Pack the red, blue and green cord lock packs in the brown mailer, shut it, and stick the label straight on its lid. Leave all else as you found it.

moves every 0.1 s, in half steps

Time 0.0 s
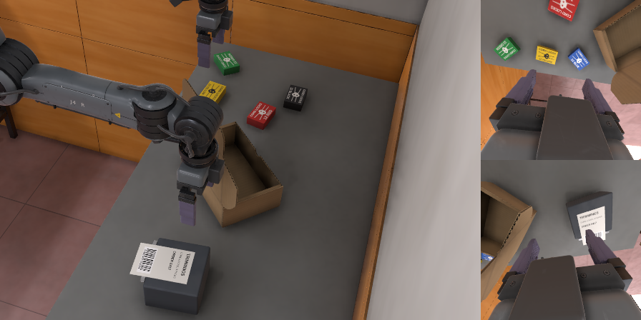C546 R500730435500600500471500404094e413673459 L502725550500600500471500404094e420680586

L500500500500500500460
R490492499497500492500 L509500485498506498460
R476478500494500479500 L524500460496514496460
R456462500489500467500 L537498431494524495500
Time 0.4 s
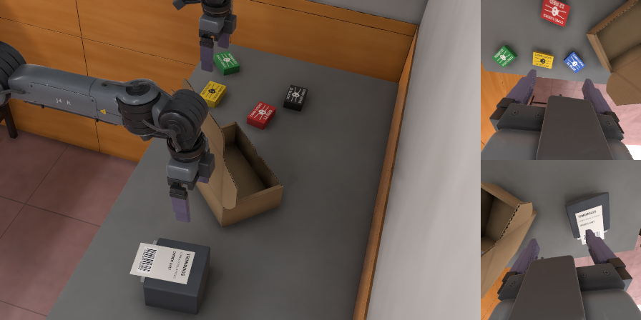C546 R497726435511599497471500404094e406676461 L506725544502600498463499407085e422680584

R442444501486500453500 L549498406495532493500
R434434502485500444500 L559498391493538489462
R429430503483500444500 L561498389491540489500
R438436502483500450500 L563496387491540489500
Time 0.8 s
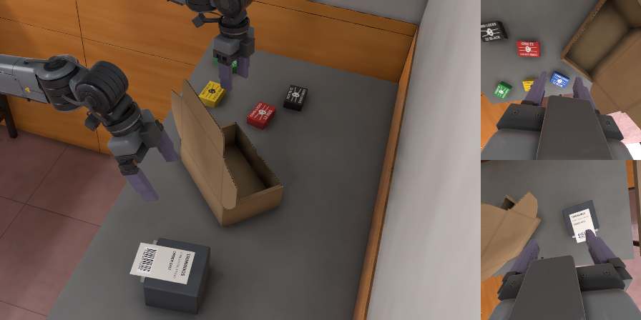C546 R482712435549586486471500404094e375680473 L519725520507599491438498421047e435677572

R452450499488500461500 L565496384491540489500
R472468497492500475500 L565496384491540489500
R490486499 L563494385491540489500
R498496498498500496500 L554494399491536489500
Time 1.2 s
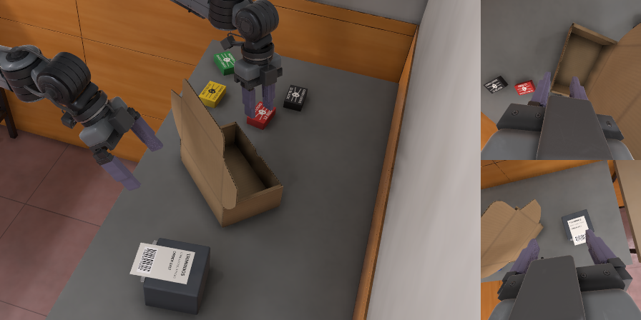C546 R477706435561577481471500404094e363677485 L533724495510598483417499444040e451667558

L541496424493526491500
R500502502 L524500456494516495500
L510500481
hold
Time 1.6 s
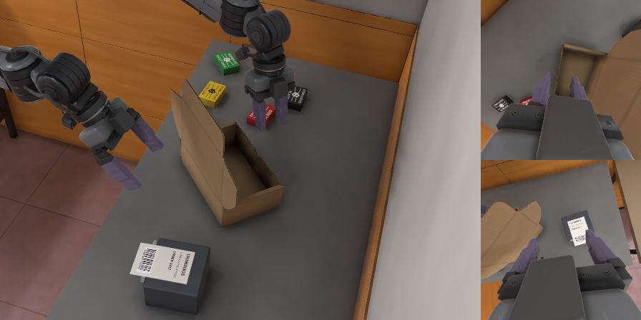C546 R477706435562576481471500404094e363677486 L537724486511597479412500453040e459660551

hold
hold
R500504500 L502504502
R500516500e500516498 L500516502e500516500
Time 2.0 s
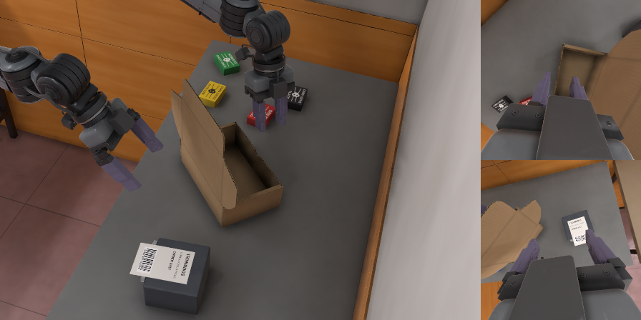C546 R477707435562576481471500404094e363677486 L537724486511597479412500452040e459660551

R500530500e500532498 L500530500e500534500
R498542500e500542500 L498544500e500542500
R500550500e498542500 L500550500e502540500
R500550500e500540500 L500548500e502540500
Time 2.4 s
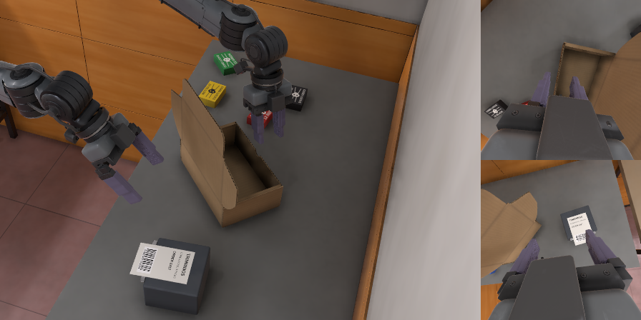C546 R477717435562576481471500404094e362685486 L537735486511597479412500452040e459668551

R500546500e500540500 L500544500e500540500
R500538500e500540500 L500540500e500540500
R500536500e500540500 L500538500e500540500
R500538500e500540500 L500538500e500540500
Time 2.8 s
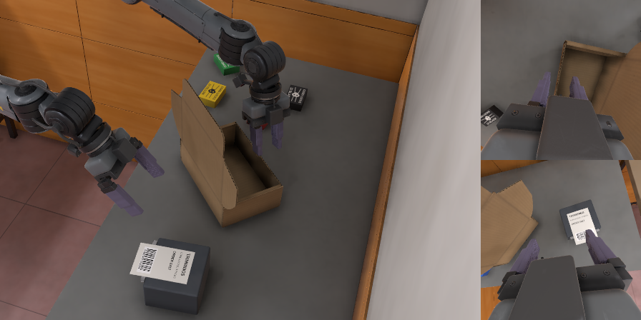C546 R477726435562576481471500404094e362694486 L537744486511597479412500452040e459677551

R500540500e500540500 L500538500e500540500
R500530500e502540500 L500530500e498542500
R500514500e502530500 L500516500e498530500
R500504500e502510500 Le498512500
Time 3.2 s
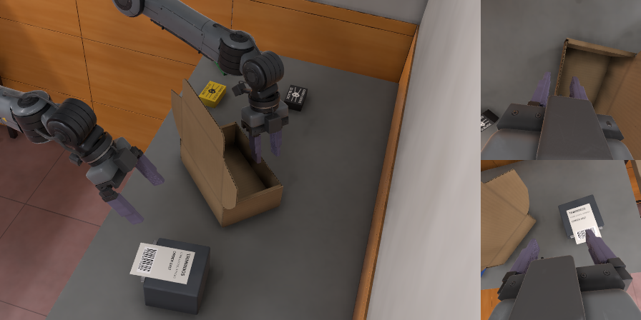C546 R476731435562576481471500404094e363702486 L537749486511597479412500452040e459685552

hold
hold
hold
L500516502
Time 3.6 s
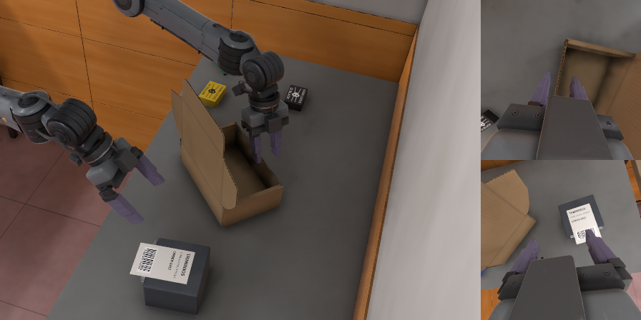C546 R476731435562576481471500404094e363702486 L537749486511597479412500452040e459685551

L500532504
L500540504
L500540502
L500536500
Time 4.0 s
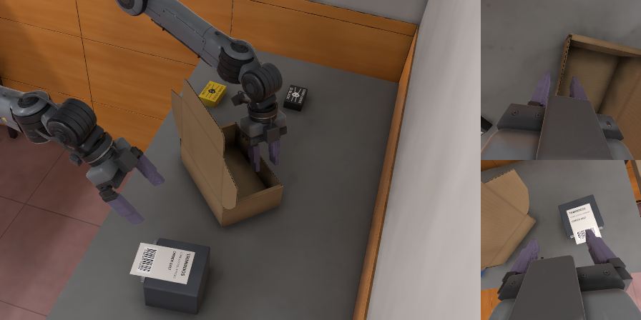C546 R476731435562576481471500404094e363702486 L537758487511597479412500452040e460684552

L502532500
L500520500
hold
hold
L500500500500500500460
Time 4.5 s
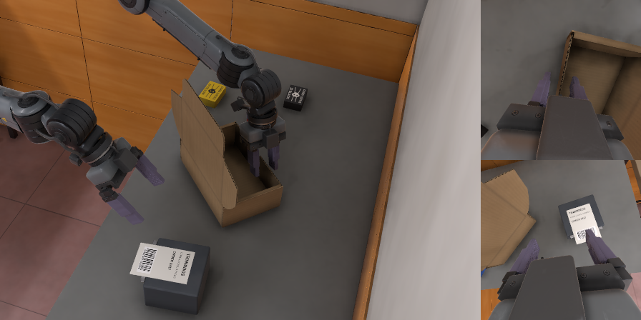C546 R476731435562576481471500404094e363702486 L537761487511597479412500452040e461683551

hold
hold
hold
hold
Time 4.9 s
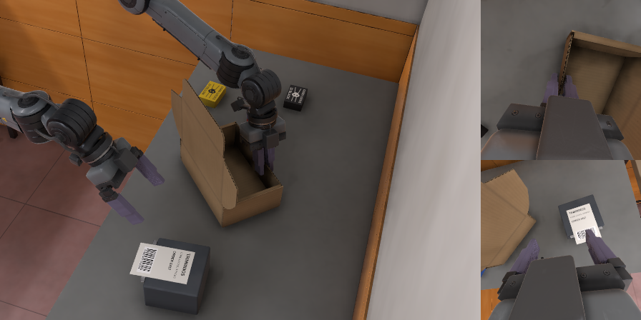C546 R476731435562576481471500404094e363702486 L537761487511597479412500453007e461683551

hold
hold
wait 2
L500500498e517494512
Le528488519
